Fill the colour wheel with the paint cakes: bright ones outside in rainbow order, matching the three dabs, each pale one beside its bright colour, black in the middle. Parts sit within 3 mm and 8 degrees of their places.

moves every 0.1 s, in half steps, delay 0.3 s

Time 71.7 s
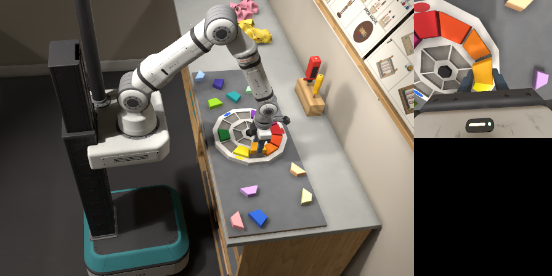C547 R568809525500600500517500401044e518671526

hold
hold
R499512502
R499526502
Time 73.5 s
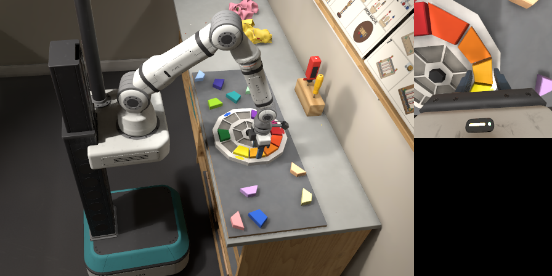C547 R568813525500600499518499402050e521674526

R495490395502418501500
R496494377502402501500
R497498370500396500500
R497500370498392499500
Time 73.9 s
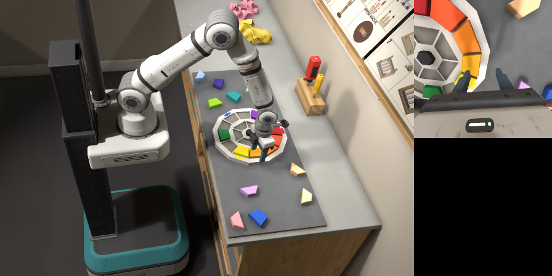C547 R567809511500600500554500416059e518671517

R495500369500392500500
R496500367500392500500
R496500367500394500500
R495502374498398499500
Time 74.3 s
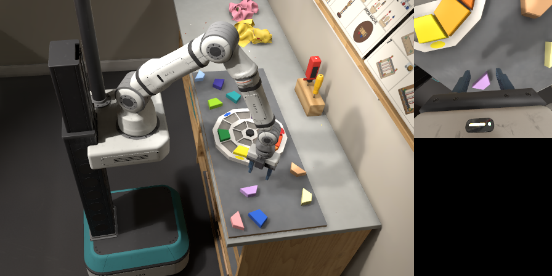C547 R566809484500600500597500474059e517673502

R495506387498408499500
R497512412498428499500
R499518441497450500500
R502518467497472500500
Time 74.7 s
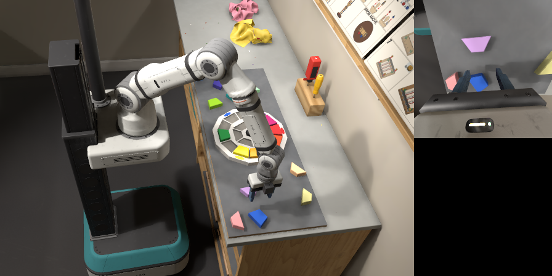C547 R565810459500600500591500542059e515678488

R500514484500486500500
R501506496500496500500
hold
hold
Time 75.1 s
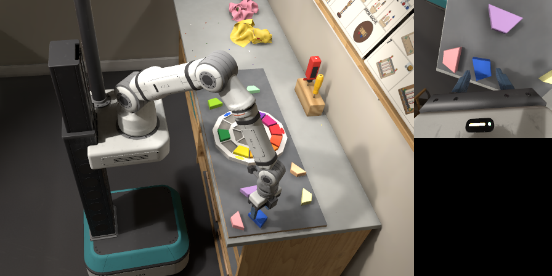C547 R565813450500600500577500563059e515682482

hold
hold
R498514499
R498530499
R498534499
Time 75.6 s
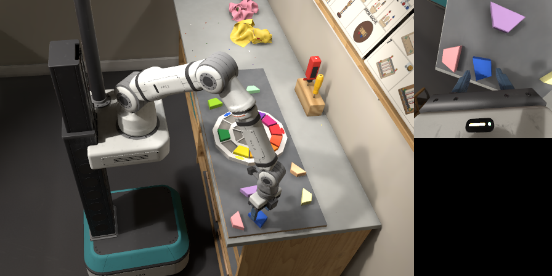C547 R565813450500600500577500563059e515682482

R500522500500500500460
R499512502500500500460
R500506500500500500460
R500502500500500500460
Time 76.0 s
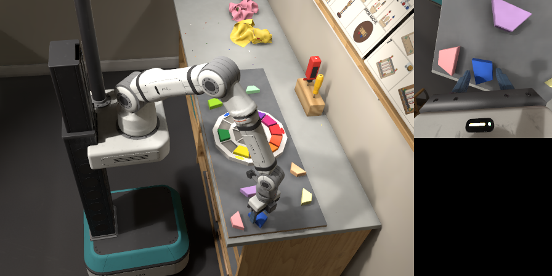C547 R564819450500600500577500563059e518686481

R500500500498500499460
R500500500498500499490
R500500500500500500490
R500500500500500500490
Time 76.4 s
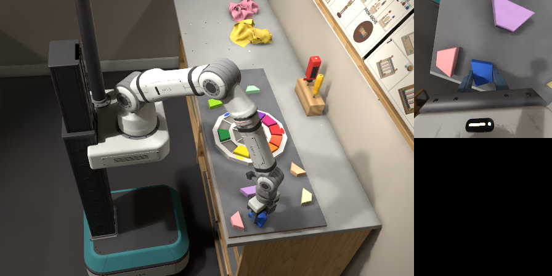C547 R564820450500600499577500563044e518686481

hold
hold
hold
hold
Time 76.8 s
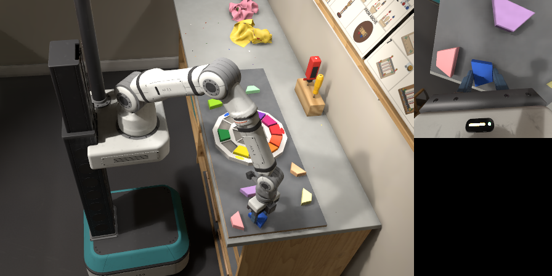C547 R564820450500600499577500563044e518686481

R500482500
R499462504
R496442523500508500500
R492438549500518500500
R486450583500530500500
R481470613502540501500
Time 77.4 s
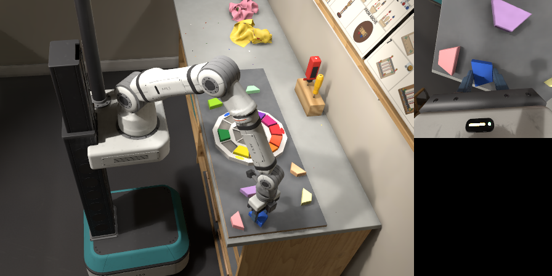C547 R565816450500600499577500563044e516684482

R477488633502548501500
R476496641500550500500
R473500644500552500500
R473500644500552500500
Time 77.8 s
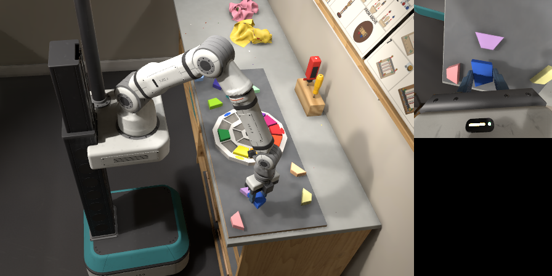C547 R562806469500600499590500544044e512671496

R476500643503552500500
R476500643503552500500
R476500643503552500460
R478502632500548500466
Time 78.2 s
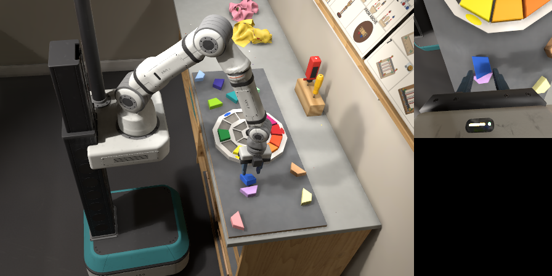C547 R557806494500600498599500514045e512667508

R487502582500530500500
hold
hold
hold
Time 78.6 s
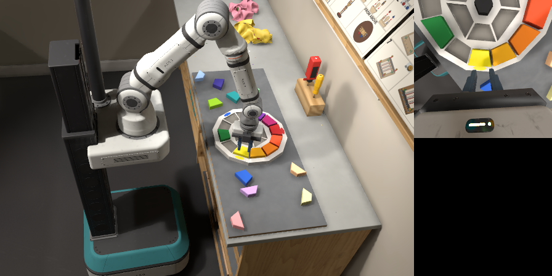C547 R552806525500600499597499475019e511664527

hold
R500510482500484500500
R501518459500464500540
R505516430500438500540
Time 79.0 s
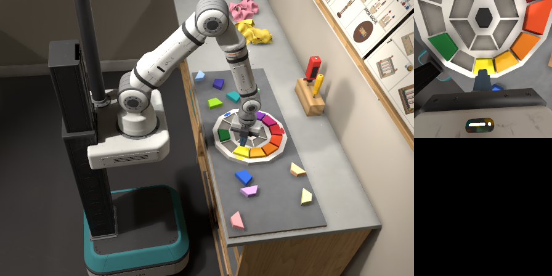C547 R552806526500600499596499474000e511664527

R506506410500418500540
R507502400500410500540
R507506403499412502540
R506512423499430502539
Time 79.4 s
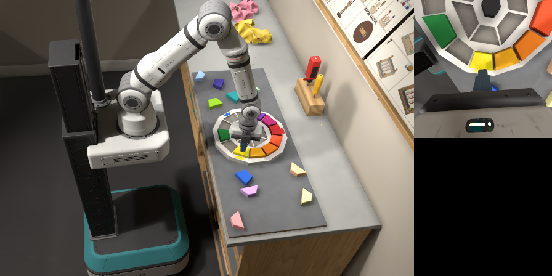C547 R553809517501600499600499504006e513666519

R502516446500450500500
R501514472500472500500
R501512487498486499500
hold
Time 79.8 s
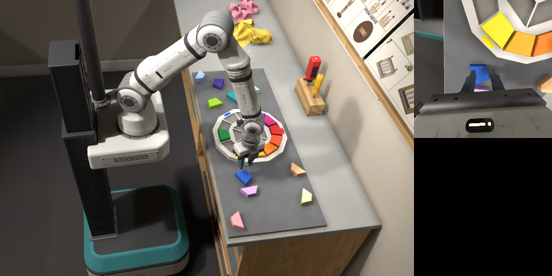C547 R554811499500600499584500555042e514669509

hold
R500500500
hold
hold
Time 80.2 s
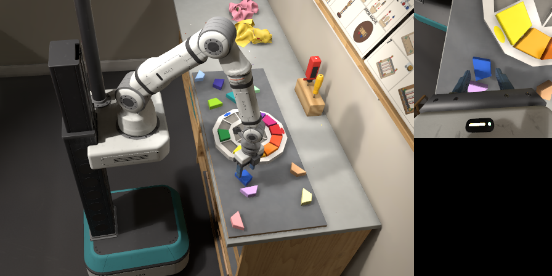C547 R554813496501600499578500563058e515670508

R498516499
R500532497
R500536497
R501524498500502500460
R500512500500502500460
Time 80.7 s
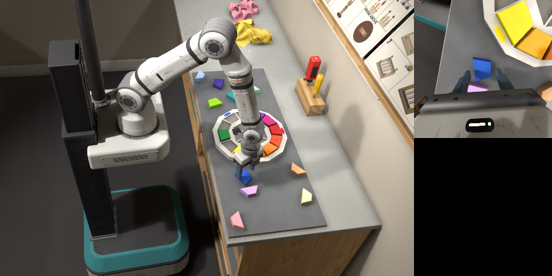C547 R554816496501600499578500563058e517672507

R500506500500500500460
R500502500500500500460
R500500500500500500460
R500500500500500500490
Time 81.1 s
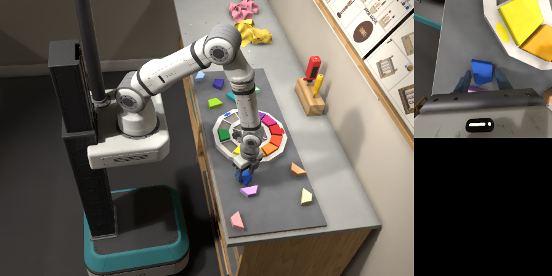C547 R554820496501600499578500562046e520675506

R500500500500500500490
R500500500500500500490
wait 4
R500482500
R499462504500502500500
R496442523500512500500
R493436547500526500500
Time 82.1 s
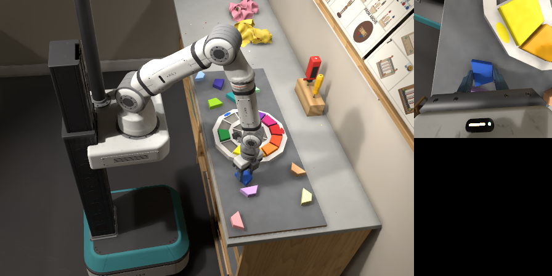C547 R554820496501600499578500562044e520675506

R490450582500546500500
R486470610500562500500
R482488630500572500500
R483496639500576500500
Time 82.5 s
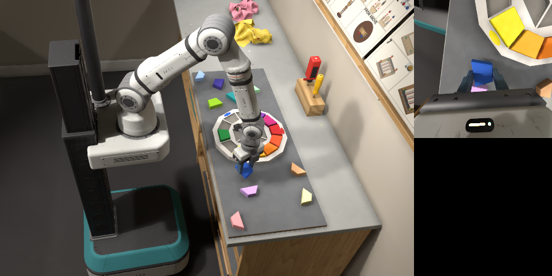C547 R553808502501600499585500552044e511666514

R482502640501578498500
R482502640501580498500
R482502640501580498500
R482502640503580500500
